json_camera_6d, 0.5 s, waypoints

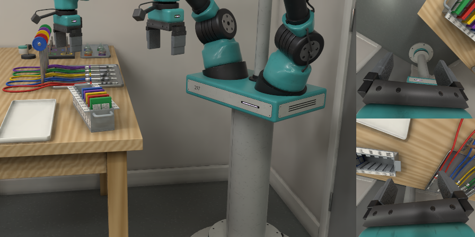R -362 -240 1706, -1 95 32, -63 -25 73, 94. L -34 -192 1385, -1 95 32, -63 -25 73, 94. Camera 1315, 1 -95 -32
{"right": {"position": [-0.362, -0.240, 1.706], "rotation": [-0.777, 0.189, -0.601, -0.630, -0.253, 0.734], "gripper": 0.094}, "left": {"position": [-0.034, -0.192, 1.385], "rotation": [-0.777, 0.189, -0.601, -0.630, -0.253, 0.734], "gripper": 0.094}}

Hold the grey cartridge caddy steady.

{"right": {"position": [-0.350, -0.231, 1.682], "rotation": [-0.706, 0.214, -0.675, -0.708, -0.231, 0.667], "gripper": 0.077}, "left": {"position": [-0.052, -0.189, 1.379], "rotation": [-0.863, 0.102, -0.495, -0.499, -0.329, 0.802], "gripper": 0.078}}
